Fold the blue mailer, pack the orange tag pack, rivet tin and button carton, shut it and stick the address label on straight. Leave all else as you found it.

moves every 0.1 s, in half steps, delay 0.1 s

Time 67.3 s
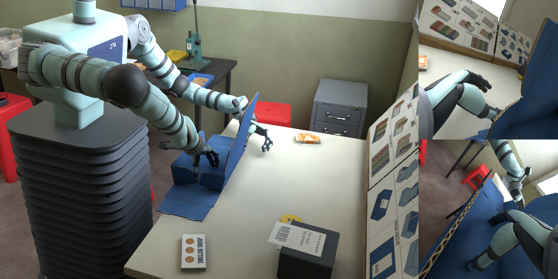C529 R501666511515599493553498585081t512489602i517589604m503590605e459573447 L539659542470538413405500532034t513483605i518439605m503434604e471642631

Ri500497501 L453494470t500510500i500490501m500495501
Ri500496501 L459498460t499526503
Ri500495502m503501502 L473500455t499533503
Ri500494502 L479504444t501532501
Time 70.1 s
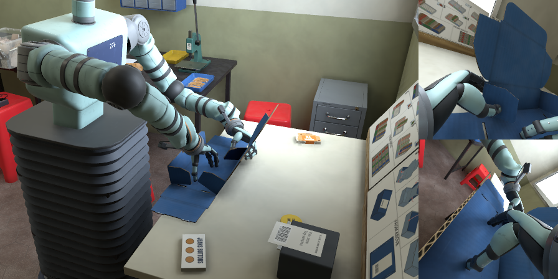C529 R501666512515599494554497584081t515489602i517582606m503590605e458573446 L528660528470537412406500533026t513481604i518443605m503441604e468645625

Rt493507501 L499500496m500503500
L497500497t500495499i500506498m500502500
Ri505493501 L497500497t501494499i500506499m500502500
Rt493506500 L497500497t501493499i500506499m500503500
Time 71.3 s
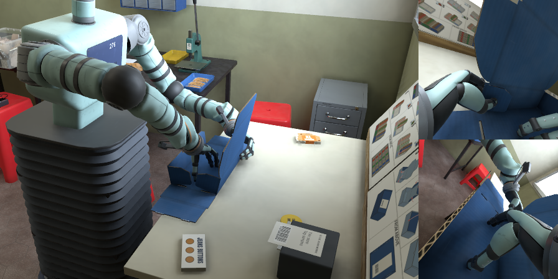C529 R501666511515599494554497584081t513490602i518583606m503590605e458573446 L528660527470537412406500533004t513469603i517453604m503452603e468645625

Lt500497499i500503499
Ri504493501 Lt500498500i500502500
Rt496504500 L500500500t500499500i500501500m500499500
L499498503t500500499i500500499
Rt497504501 L498498505t500501499i500499499m500498500
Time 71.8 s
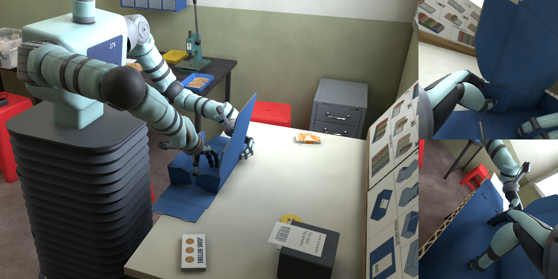C529 R501666511515599494554496584081t510491602i518583606m503590605e458574446 L527660527470538412406500533006t513470603i517452604m503452603e467645626

Ri504492502 L500498511t500502500i500499500m500497500
Rt498504501 L505492532t500502500i500499500m500497500
Ri503492502 L512486555t500505501i500496500m500494501
Rt499504501 L515482580t500514501i500488500m500488501
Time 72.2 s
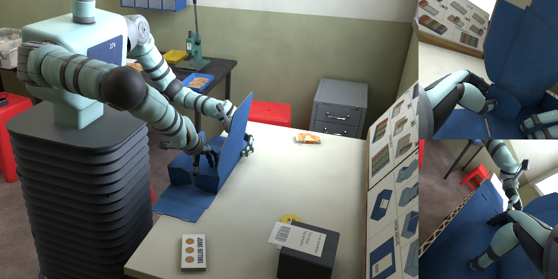C529 R501666511515599494554496584081t511491602i518582606m503590605e458574446 L528659534470538412406500533013t513473603i517447605m503448604e467644631

Ri503492501 L514482597t500518501i500479500m500483501
L507482600i500484501m500486501e473480559
Rt500504501i503493501 L494484598i500492500e462484554
Rt500504500 L461494578i500499500
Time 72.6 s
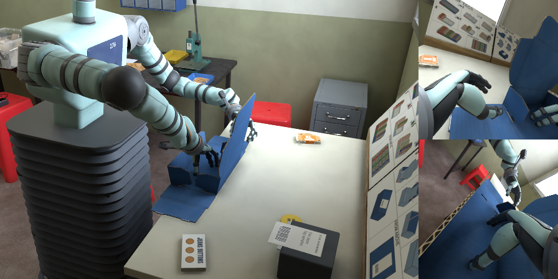C529 R501666512515599495554496584081t511491603i518582606m503590605e458574446 L529655557470538412405500533048t513490604i517429605m503431605e461639645

Rt501504500 L427504557t500502500
L406508541m500499500
L399512533
Rt501503501 L398512531
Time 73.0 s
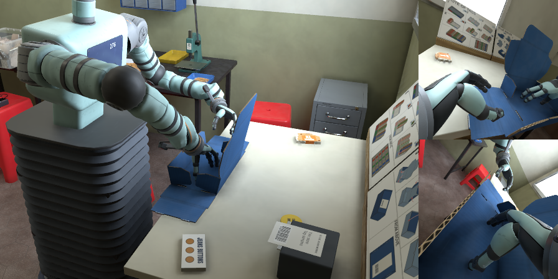C529 R501666511515599495554496584081t511491602i518582606m503590605e458574446 L507657568470538412405501532050t513492604i517429605m503430605e442636655

Rt502503501 L402512528
L406514516
L416516497
Rt503503500 L440516465e452510479
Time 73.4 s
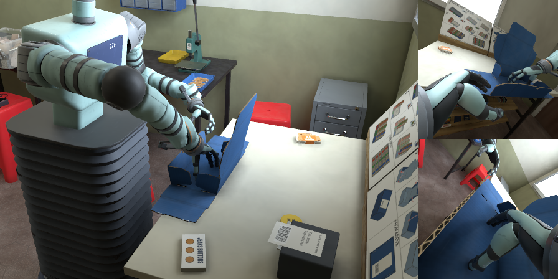C529 R501666511515599494554496584081t511491602i518582606m503590605e458574446 L489660571470538412405501533050t513492604i517429605m503429605e421634657

L472514440e489526470
L516500445e532526477
Rt504503501 L553488464e562520488
Ri502492501 L560484465e568520483
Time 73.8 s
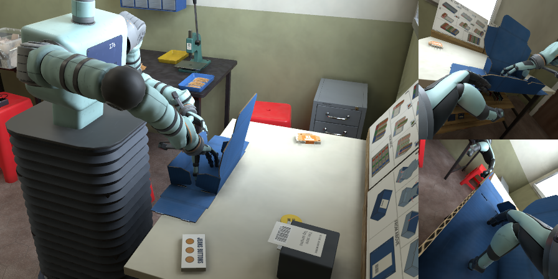C529 R501666511515599495553496584081t511491602i518582606m503590605e458574446 L493660559469537412406500533050t513492604i517429605m503430605e426639652

Rt504503501 L550484452e562524473
Rt505503501 L528488438e543528461
L507492431i501498500e521532452
Ri502492502 L488498438e498530454
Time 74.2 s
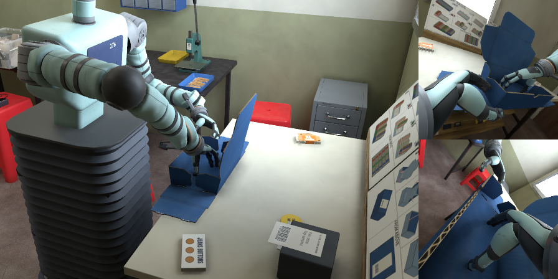C529 R501666512515599495553496585081t511490602i518582606m503590605e458573446 L497659546469537412406500533050t513492604i518430605m503429605e436645644

Rt506503501 L475502454i501498500
L480502473
hold
hold
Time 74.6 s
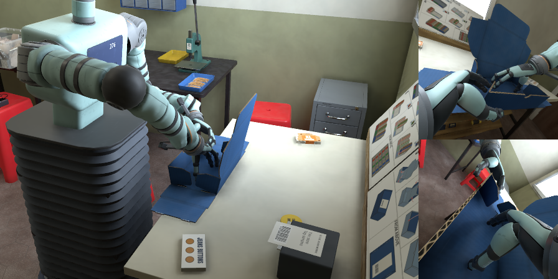C529 R501666511515599495553496585081t512491602i518582606m503590605e458573446 L494659541470538412406500533051t513492604i518428605m503429605e433648639

Ri502493501
Rt507503500
Ri502494501 Li499501500
hold
L499500498
hold
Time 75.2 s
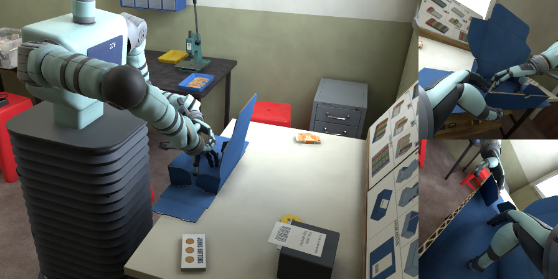C529 R501666511515599495553496585081t512491602i518582606m503590605e458573446 L494659541470538412406500533051t513492604i518428605m503429605e433648639

hold
Li500501501
hold
Rt506503501 Li500502500
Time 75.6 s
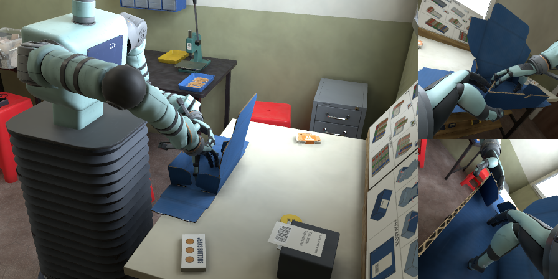C529 R501666511515599495553496585081t512491602i518582606m503590605e458573446 L494659541470538412406500533051t513492604i517429606m503429605e433648639

Lt500495500i500498500m500504500
L501498497t500489500m500510500
L502500495t500488500i500497500m500512500
L502500495t500489501m500499500
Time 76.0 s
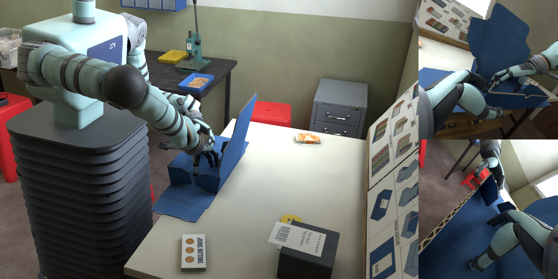C529 R501666511515599494553497585081t512491602i518582606m503590605e458573446 L494659541470537412406500533042t513485604i517427606m503435606e433648638

L502500495t500490500i500498499
L502500495t500498499i500502500m500503499
Ri502494501 L502500495t500499499i500504500m500509499
L502500493t500497498i500507500m500512498
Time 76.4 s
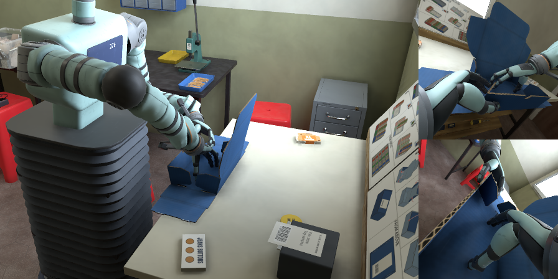C529 R501666511515599494553497585081t512491602i518582606m503590605e458573446 L494659540470538412406500533033t513479604i517428606m503438605e434649638

L502500493t500494498i500506500m500507499
Rt505503500 L502500495t501491498i500505500
L502500495t501490498i500505500m500503500
L504500494t501490498i500505499m500504499
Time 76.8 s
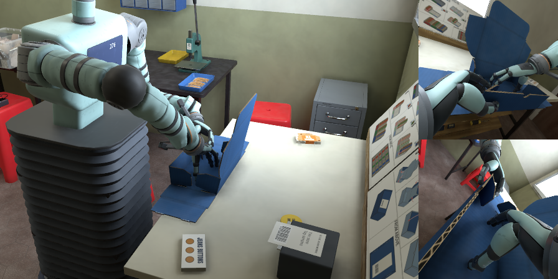C529 R501666511515599494553497585081t512491602i518583606m503590605e458573446 L494660539469538412406500533022t513474603i517435605m503444605e434649637

Ri502493501 L504500494t500491498i500505499m501506499
L502500495t501489497i500505499m501506499
Lt501487496i500505499
Ri502492502 Lt501486496i500505499m500505499
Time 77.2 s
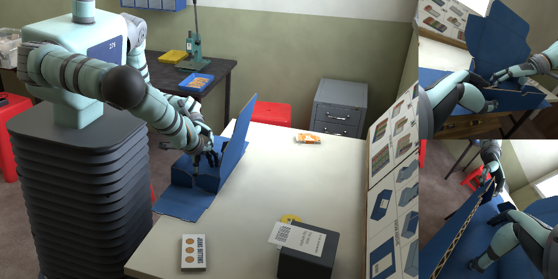C529 R501666511516599495553496585081t511491601i517582606m503590605e458574446 L494660538469538413406500533016t513473603i517441604m504448604e434649636

Lt501485495i500504499
Ri502491502 Lt502483495i500504500m500505499
Rt506504502 Lt502483494i500503499
Ri502492501 Lt502482493i500503499m500504498
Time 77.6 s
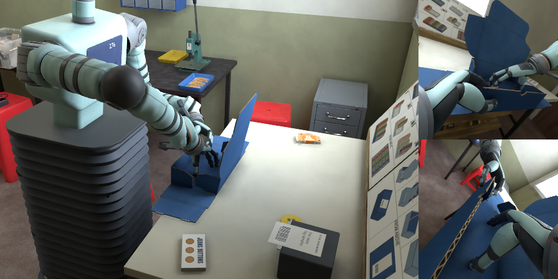C529 R501666511516599495553496585081t511491601i517582606m503590605e458574446 L494660539469538413406500533010t513471603i517446604m504451604e434649636

Rt506505502 Lt502481492
Ri503493501 Li500502500m500503498
Rt506505501 Lt503481492i500502500m500503499
Lt503480492i500502500m500503499
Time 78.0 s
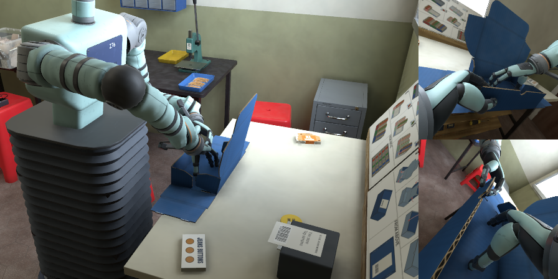C529 R501666512516599494553497585081t511491602i516582606m503590605e458573446 L494660539469538413406500533006t513469602i517449603m504453603e434649636

Rt506504501 Lt503480491i500502499m500503499
Ri504492502 Lt503482492
Rt506503500 Lt502486494i500498500m500502499
Lt502489496i500495502m500501500
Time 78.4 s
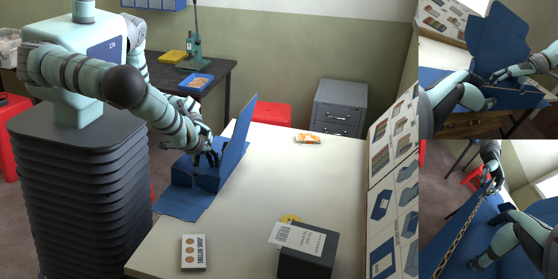C529 R501666511516599494553497585081t511491602i516582606m503590605e458573446 L494660539469538413406500533005t513468602i517449602m504453604e434649637

Rt506502500 Lt502491497i500494502
Ri505492501 Lm501500500
Lt501492498m500500499
Ri505493501 L507500495t500497499i500501500m499500500
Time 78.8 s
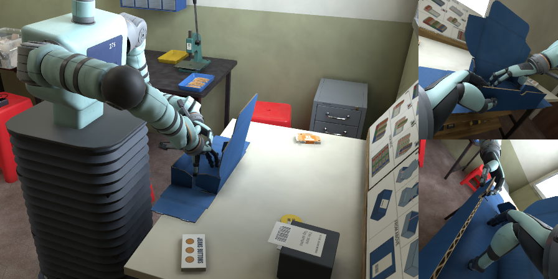C529 R501666511516599494553496585081t511490602i517582606m503590605e458574446 L494660539469538413406500533009t513470603i517445604m504452604e434649636

Rt505503501 L509500497t500499499
L510500498t500499499i500500499m500499500
L512498504t500499499i500499500m501498500
Rt505504501 L520492525t500498499i500497500m501498500
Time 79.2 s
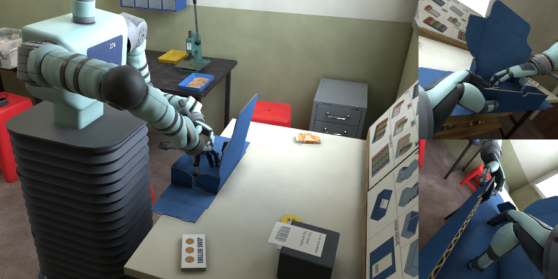C529 R501666511515599494553497584081t512491602i518582606m503590605e458573446 L496660539469537412406500533016t513476604i517445603m503450604e436649637

Ri504492502 L526488548t500501499i500494501m500494500
L527486561502500489500t499508500i500487501m500485500e509472548
L518488561502502476500t499516500i500483502m500482501e495472544
Rt505503500 L505492549503504469500i500487501m500486501e485478533
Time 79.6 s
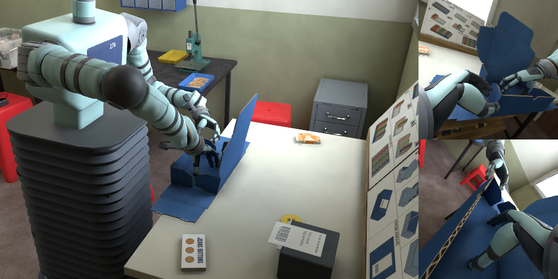C529 R501666511515599494553497584081t512491602i518582606m503590605e458573446 L500657551472541413406508534038t512484604i517432605m504436605e437643647

Rt505502500i504492501 L498494535504504464500t500508500i500495500e477488517
Ri504493501 L493498526503504463500i500500499e469496507
L489498523504504464500i500503500e463500499
Rt505503501 L489498521504504464500
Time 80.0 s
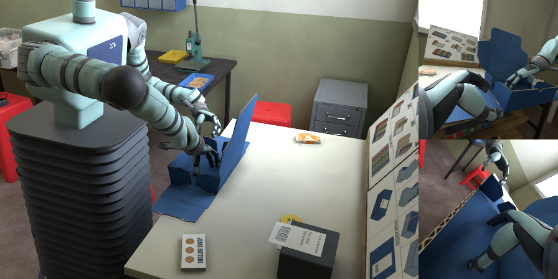C529 R501666511515599495553496585081t512491602i518582606m503590605e458573446 L499657558482550415413533537051t512493604i517428605m504430605e431642649

L489500521503506463500
L489500521503506463500
L491500521504504464500
L490500519504504464500
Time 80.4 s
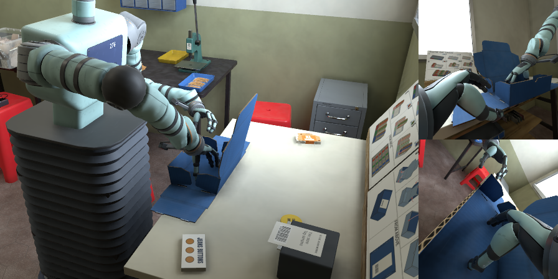C529 R501666511515599494553497584081t512491602i518582606m503590605e458573446 L497657563496556417429557542051t512493604i517430605m504430605e422643646

L488500519503504463500
L489500521505504462500
L491500521506506464500
Ri503493501 L491502521504506464500
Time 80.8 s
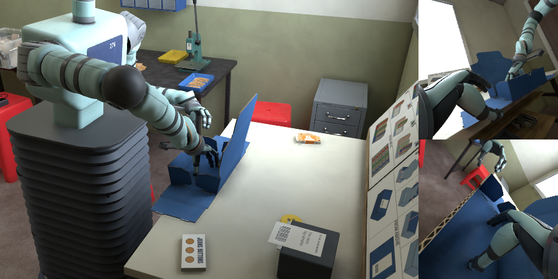C529 R501666511515599494553497584081t512491602i518582606m503590605e458573446 L495657568508558419447572546051t512493604i517430605m504430605e414644641

L491504522504504464500
L492506524504504464500
L492510524504506464500
L495516527504506464500
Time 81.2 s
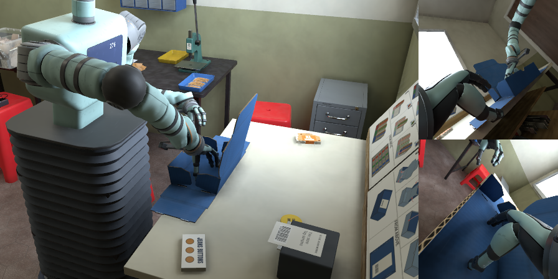C529 R501666511515599494553497585081t512491602i518582606m503590605e458573446 L493660574523555420474583550051t512493604i517430605m504430605e410645637

L500524530504504464500
Ri503492502 L504536535504504464500
L511548541504504464500
Ri503491502 L515556546505504466500
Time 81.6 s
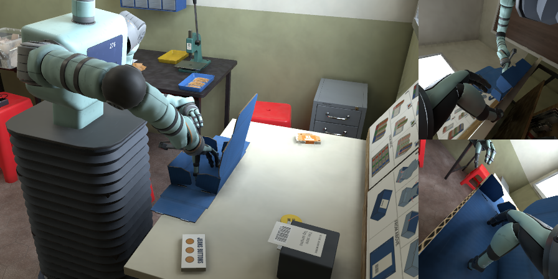C529 R501666511515599494553497585081t512491602i518582606m503590605e458573446 L495668582536548420500586552051t512493604i517430605m504430605e412647634

L515556546507504466500
Ri503492501 L515548539506504470500
L511538530504504477500
Ri503493501 L506520517502502489500
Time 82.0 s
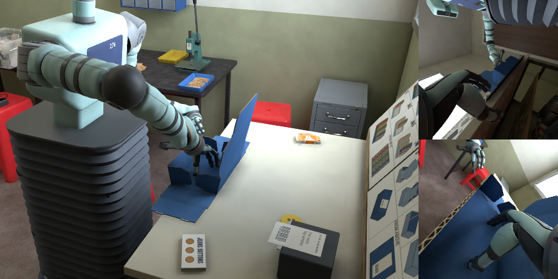C529 R501666511515599494553497585081t512491602i518582606m503590605e458573446 L497678590543542420518583554051t512493604i517430605m504430605e420649634

hold
L502500499
hold
L500498500
L500498500
Ri503492502
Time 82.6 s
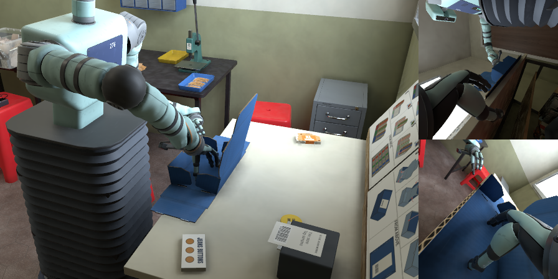C529 R501666511515599494553497585081t512491602i517582606m503590605e458573446 L498678591543542420519582554051t512493604i517430605m504430605e421649635

hold
Ri503492501
hold
Ri503493501
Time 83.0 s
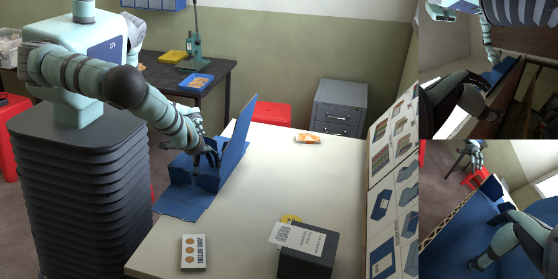C529 R501666511515599494553497585081t512491602i517582606m503590605e458573446 L498678591543542420519582554051t512493604i517430605m504430605e421649635

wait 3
Ri503492502
hold
hold
Ri503492501
Ri503493501
hold
Ri503494501
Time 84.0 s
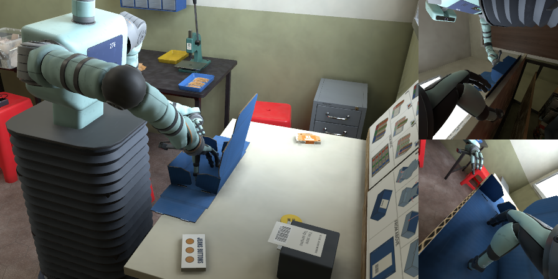C529 R501666511515599494553497585081t512491602i517582606m503590605e458573446 L498678591543542420519582554051t512493604i517430605m504430605e421649635

hold
hold
hold
hold
Ri503493501
hold
hold
hold
Ri503492502
hold
Ri503491502
hold
Ri503492501
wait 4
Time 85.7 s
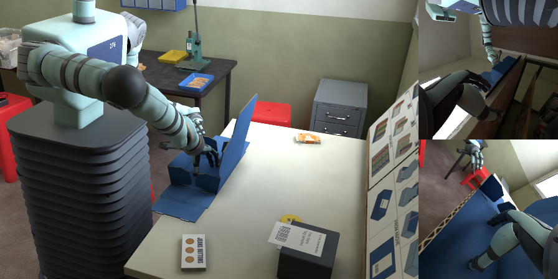C529 R501666511515599494553497585081t512491602i517582606m503590605e458573446 L498678591543542420519582554051t512493604i517430605m504430605e421649635

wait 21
L503500497
L515506482496502501500
L530514466492504503500
L541520455491506503500
L544518452489506504500e560518461
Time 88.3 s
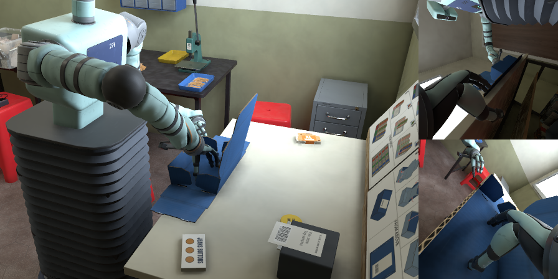C529 R501666511515599494553497585081t512491602i517582606m503590605e458573446 L502681586541540418519585550051t512493604i517430605m504430605e429651631

L536498459492504503500e540516459
L528474471497502503500
L515454482
L505442490
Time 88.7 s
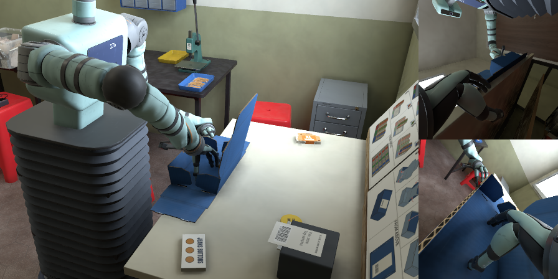C529 R501666511515599494553497585081t512491602i517582606m503590605e458573446 L509677577537536415518587545050t512493604i517430605m504430605e434653625

L501432487
L499430481500500500500m499498500
L500430470502500499500
L500430460501500497500
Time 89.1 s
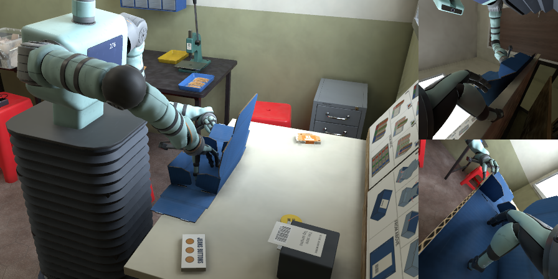C529 R501666511515599494553497585081t512491602i517582606m503590605e458573446 L509662573537538415518587547051t513493604i517430605m503430605e429653626

L508438448503500497500e504502494
L518448438506500498500e520504491
L518456434508500497500m500498500
L515462431509500495500m500499500
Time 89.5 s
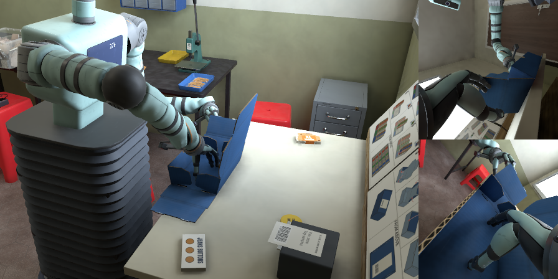C529 R501666511515599494553497585081t512491602i518582606m503590605e458573446 L511652562538540417520585550051t513493604i517431605m503429605e433654624

L513472431511500494500i501498500m500501500e528504483
L510480430513500495500m500501500e529502485
L507488433515500494500e529502487
L505496438516500492500i500498500e532498499
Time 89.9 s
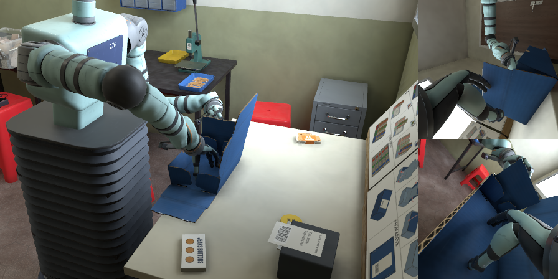C529 R501666511515599494553497585081t512491602i518582606m503590605e458573446 L514647547540546420523579557051t513493604i518430605m503429605e439654620

L505504445520500491500e534496500
L507510450524500491500
L508516463530498489500i500498500
L509518478533500486500
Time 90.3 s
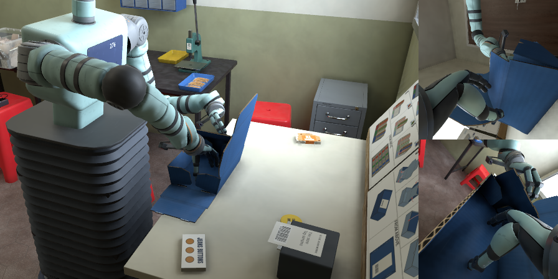C529 R501666511515599494553497585081t512491602i518582606m503590605e458573446 L516649535543556429528566569051t513493604i517429605m503429605e446653619

L509518490530500489500
L509514497526500490500i501501500
L506508500517500494500
Li501504500
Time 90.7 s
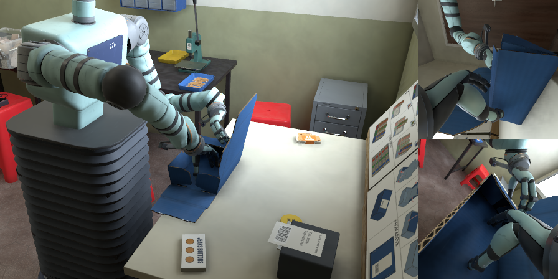C529 R501666511515599494553497585081t512491602i517582606m503590605e458573446 L517652534549565441534548581053t513493604i517425605m503429605e452652621

Li501505500
Li501506500
Li500507500
Li500508500
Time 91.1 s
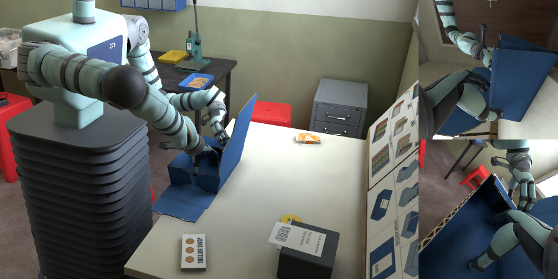C529 R501666511515599494553497585081t512491602i518582606m503590605e458573446 L518652534549566442534547582053t513493604i518425605m503429605e452652621

hold
Li500508500
Li501508500
Li501508500
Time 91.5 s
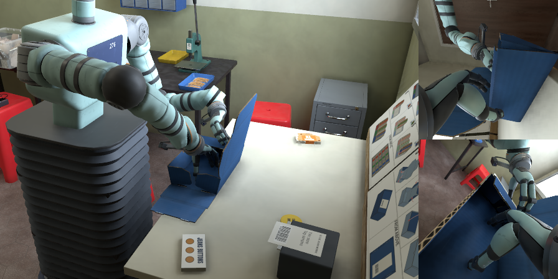C529 R501666511515599494553497585081t512491602i518582606m503590605e458573446 L518652534549566442534547582052t513493604i518428605m503429605e452652621

Li501508500
hold
hold
Li500505501
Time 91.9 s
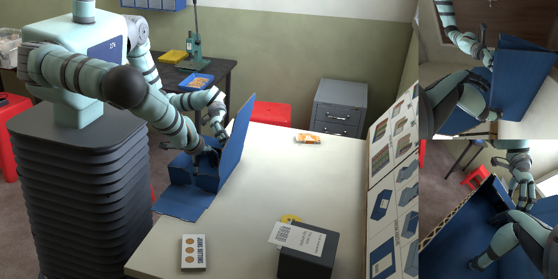C529 R501666511515599494553497585081t512491602i518582606m503590605e458573446 L518652534549566442533547582050t513493604i518431605m503429605e452652621

Li500504501
hold
hold
R495498498 Li500503500
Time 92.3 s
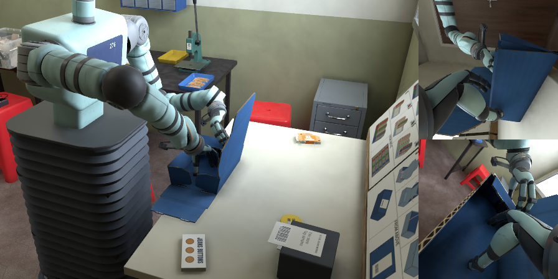C529 R501666511515599494553497585081t512491602i517582606m503590605e458573446 L518652534549566442534547582050t513493604i518431606m503429605e452652621

R494470496501502502500e498464501
R492432490510506503500t501500501 Li500502499
R486406486517512506500t497497501i499509499 Li500502499
R484410485522514507500i498513498
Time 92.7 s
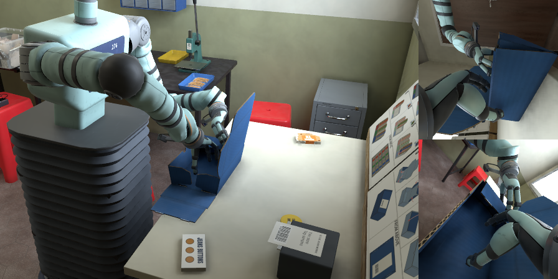C529 R499651509512599502559491581081t515491603i520581607m503590605e454562443 L518653534549566442533547582050t513493604i518431605m503429605e452652621

R487428483524516508500i498511497
R491454482527518509500t499499500 Li500501500
R494474485529520509500i499503499
R494486485531520508500 Li501500500
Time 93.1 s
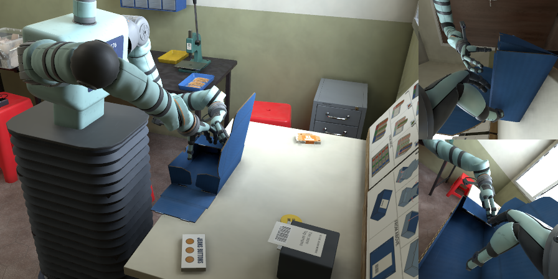C529 R498642506508598518569481570081t513489603i518586605m503590605e444560434 L518653534549566442533547582050t513493604i517431605m503429605e451652621

R494490485531518508500
R495492487531518508500
R495494487529520509500 Li501500500
R495498487529520509500
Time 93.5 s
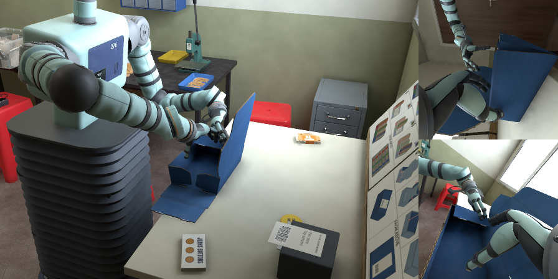C529 R497640504506592539580472554081t513489603i518589604m503590605e436569426 L518653534549566442533547582050t513493604i518430605m503429605e451652621

R495500487531520508500 Li500499500
R495500487531520508500
R496500489529520509500
R496502489528520507500
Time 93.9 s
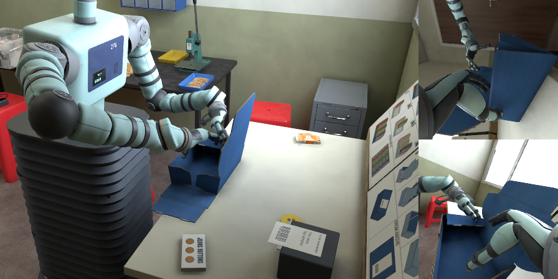C529 R496640501508580560589468531081t513489603i518589604m503590605e426581421 L518653534549566442533547582051t513493604i517429605m503429605e451652621

R496502489530520506500
R496502489531520508500
R494502489529520509500 Li501501501
R494504489529520509500
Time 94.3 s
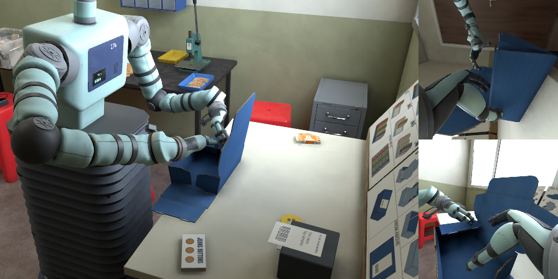C529 R496640499513566574595469510081t513489603i518589604m503590605e416594420 L518653534549566442533547582051t513493604i518429606m503429605e451652621

R494504489530520506500
R497504491530520506500
R497504491531520508500
R495504491531520508500
